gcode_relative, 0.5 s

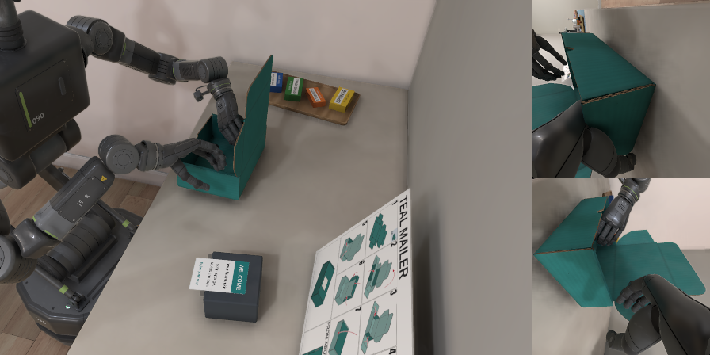R 557 26 931, 75 16 -64, -4 98 19, 45, tips 15 17 124, 21 77 125, 4 76 125, -13 77 122, -28 80 109. L 507 299 825, 73 18 -66, -19 98 6, 45, tips 15 -17 124, 21 -77 125, 4 -77 125, -12 -77 122, -28 -79 109. Base. Camera 978 -587 1674, -29 64 -71, 89 45 4

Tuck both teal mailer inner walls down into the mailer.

T1 G91 G1 X5.7 Y-37.3 Z16.0 A15.4 B9.1 C-9.3 S45.3
T2 G91 G1 X0.9 Y-0.3 Z3.7 A0.0 B0.0 C0.0 S44.9
